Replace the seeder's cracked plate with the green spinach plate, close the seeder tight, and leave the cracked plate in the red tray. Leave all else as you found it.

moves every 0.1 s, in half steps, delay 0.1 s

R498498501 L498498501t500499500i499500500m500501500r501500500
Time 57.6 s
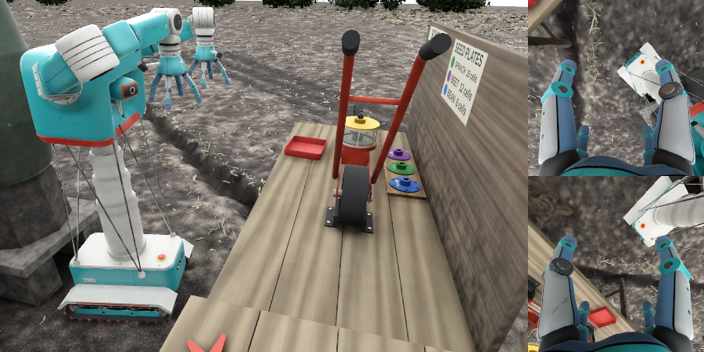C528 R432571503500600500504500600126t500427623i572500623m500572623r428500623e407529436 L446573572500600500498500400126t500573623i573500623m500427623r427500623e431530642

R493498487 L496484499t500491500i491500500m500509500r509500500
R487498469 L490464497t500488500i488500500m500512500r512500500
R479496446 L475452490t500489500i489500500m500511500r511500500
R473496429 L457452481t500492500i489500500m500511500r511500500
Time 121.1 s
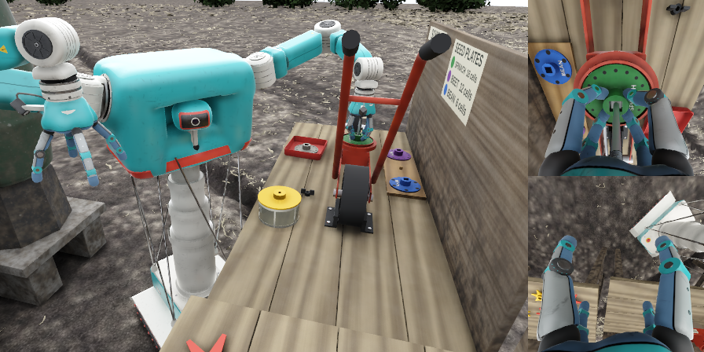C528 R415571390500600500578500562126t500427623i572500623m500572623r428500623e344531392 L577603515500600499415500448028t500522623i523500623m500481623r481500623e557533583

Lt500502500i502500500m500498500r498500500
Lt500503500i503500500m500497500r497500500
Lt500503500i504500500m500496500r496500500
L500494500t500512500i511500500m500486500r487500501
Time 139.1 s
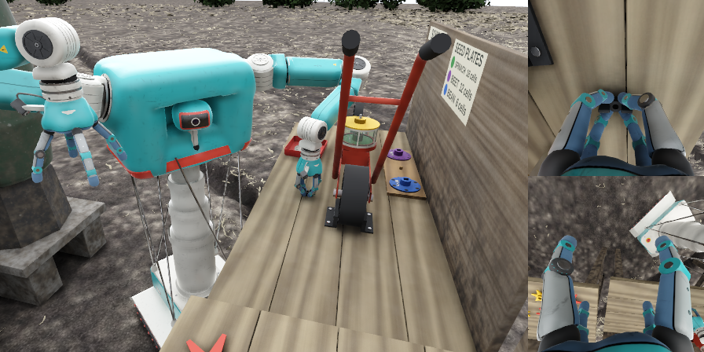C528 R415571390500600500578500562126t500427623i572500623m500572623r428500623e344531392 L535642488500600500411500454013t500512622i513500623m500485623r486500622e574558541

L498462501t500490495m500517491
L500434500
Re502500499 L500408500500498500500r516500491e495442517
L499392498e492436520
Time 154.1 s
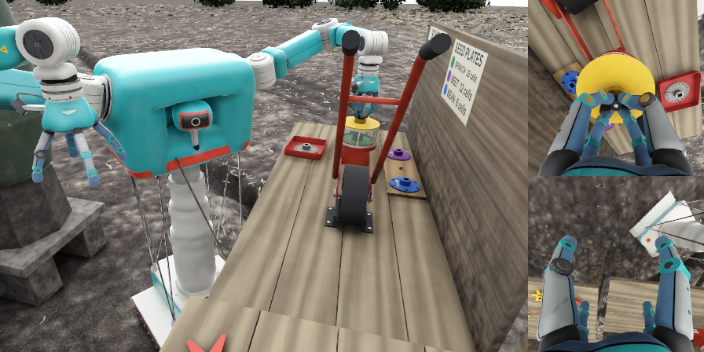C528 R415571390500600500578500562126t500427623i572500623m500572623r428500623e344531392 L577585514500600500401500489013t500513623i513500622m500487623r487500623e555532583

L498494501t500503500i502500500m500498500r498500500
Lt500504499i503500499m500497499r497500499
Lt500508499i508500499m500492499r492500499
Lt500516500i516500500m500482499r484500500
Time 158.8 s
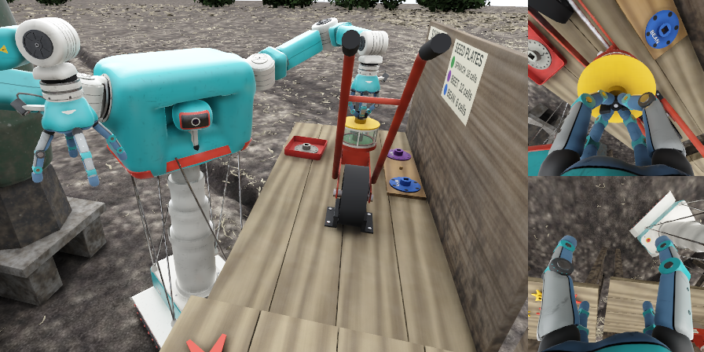C528 R415571390500600500578500562126t500427623i572500623m500572623r428500623e344531392 L577585514500600500594500466012t500512622i512500622m500487621r488500622e555531583

L498496501500594500500t500486491i479500487m500518489r522500486
L498496501500596500500t500484490i477500485m500520487r524501484
L498496501498594501500t500482489i475501483m500523485r526501482
L498496501497596499500t500480487i472501480m500526483r529501479
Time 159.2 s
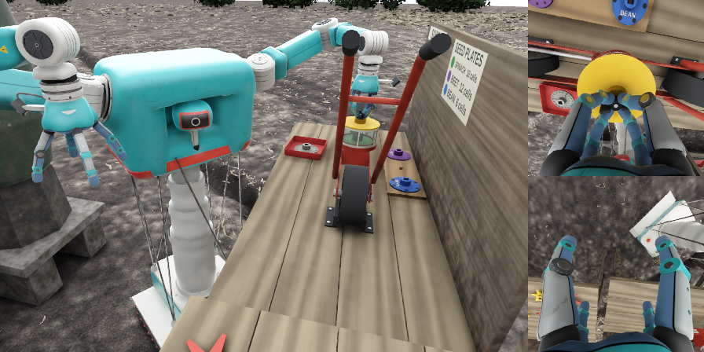C528 R415571390500600500578500562126t500427623i572500623m500572623r428500623e344531392 L577585514500600500550500414012t500512622i512500622m500487622r488500622e555531583

L498496501499596498500i472501480r529501479
L498496501499596498500i472501480r529501479
L498496501500596500500i472501480r529501479
L499496503500584500500
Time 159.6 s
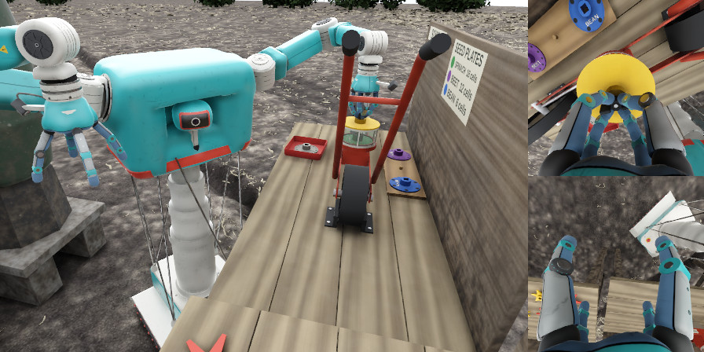C528 R415571390500600500578500562126t500427623i572500623m500572623r428500623e344531392 L577585514500600500484500401012t500512622i512500622m500487622r488500622e555531583

L498496501500560500500
L498496501500542500500
L499496503500536500500
L498498501500490500500
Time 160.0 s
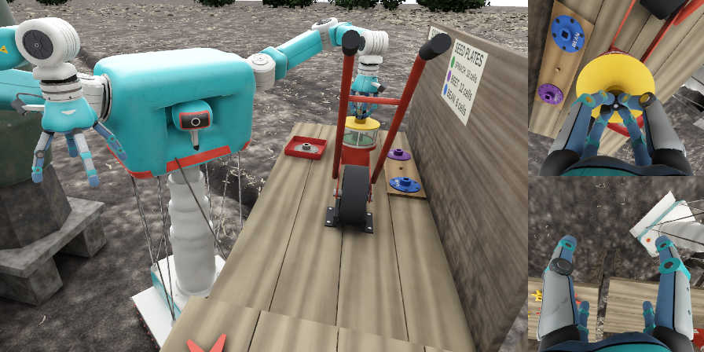C528 R415571390500600500578500562126t500427623i572500623m500572623r428500623e344531392 L577585514500600500448500415012t500512622i512500622m500487622r488500622e555531583

hold
hold
Li472501480r529501478
Li472501480r529501478
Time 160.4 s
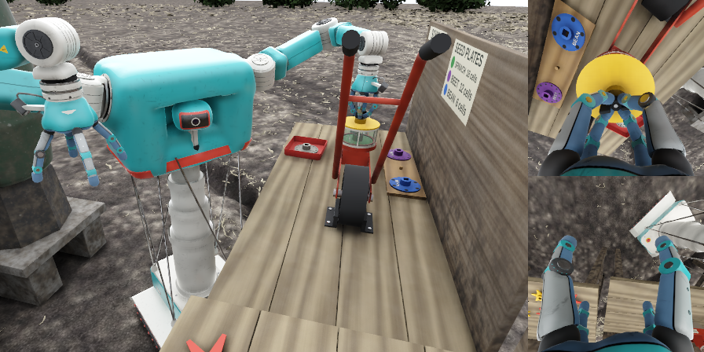C528 R415571390500600500578500562126t500427623i572500623m500572623r428500623e344531392 L577585514500600500455500411012t500512622i512500622m500487622r488500622e556532583

Lt500488493i482501490m500516491r519501489
L498496501t500498499i497500499m500503499r504500499
Lt500501500i501500500m500499500r499500500
L498496501t500502500i502500500m500498500r498500500
Lt500503499i503500499m500497499r497500499
Lt500506500i506500500m500494500r493500500
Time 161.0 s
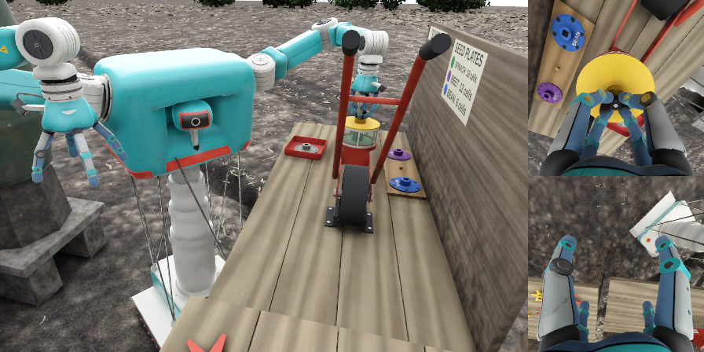C528 R415571390500600500578500562126t500427623i572500623m500572623r428500623e344531392 L577585514500600500454500411017t500515622i515500623m500485622r485500623e556531583

L498486501t500517500i516500500m500483500r484500500
L494462502t500528500i523500501m500472500r477500501
L481440500t500528500i527500500m500471500r473500500
L457424498t500526500i528500500m500472500r472500500
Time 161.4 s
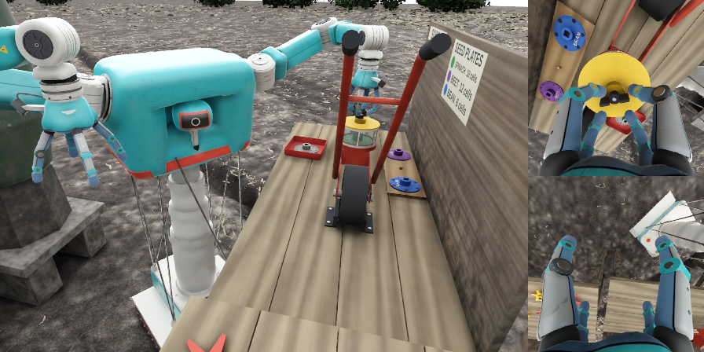C528 R415571390500600500578500562126t500427623i572500623m500572623r428500623e344531392 L576578514500600500454500411066t500541623i535500624m500461623r465500624e555531583

L435424498500502500500t500523501i529500500m500474501r471500500
L418440495t500525500i529500499m500474500r471500499
L416458496500500500500i521500499
L431476497r489500499
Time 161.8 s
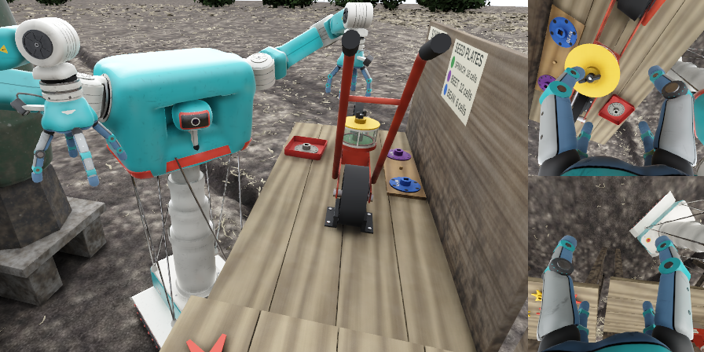C528 R415571390500600500578500562126t500427623i572500623m500572623r428500623e344531392 L560565513500600500454500411126t500570623i569500623m500430623r431500624e555529583

L453488498m500497500
L478494499
L494496500
hold
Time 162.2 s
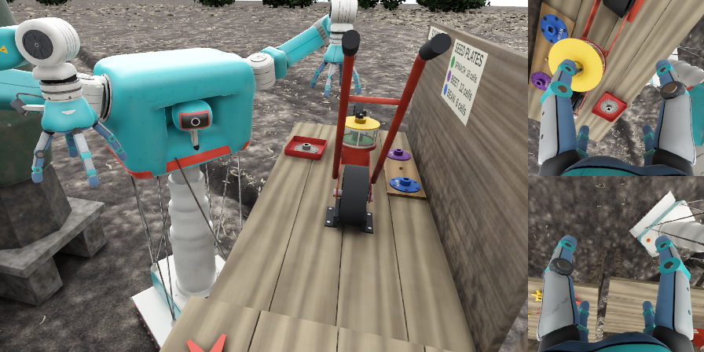C528 R415571390500600500578500562126t500427623i572500623m500572623r428500623e344531392 L554564513500600500454500411126t500573623i573500623m500427623r427500623e555529583

hold
hold
hold
hold
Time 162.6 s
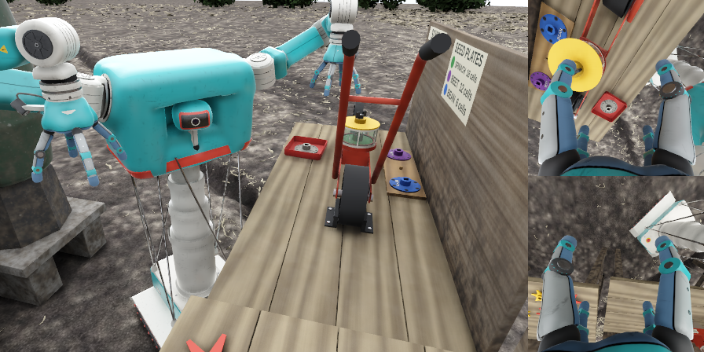C528 R415571390500600500578500562126t500427623i572500623m500572623r428500623e344531392 L554564513500600500454500411126t500573623i573500623m500427623r427500623e555529583

hold
hold
hold
hold
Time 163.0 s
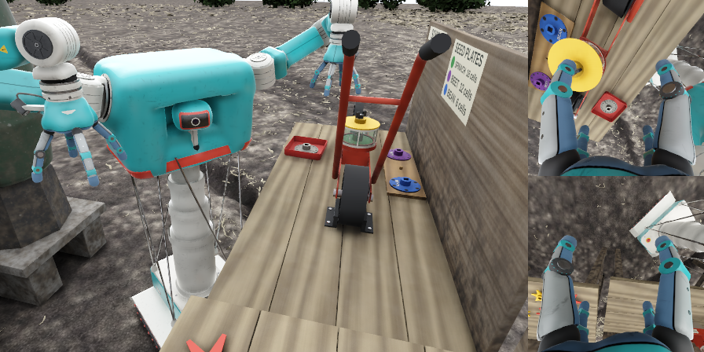C528 R415571390500600500578500562126t500427623i572500623m500572623r428500623e344531392 L554564513500600500454500411126t500573623i573500623m500427623r427500623e555529583

done
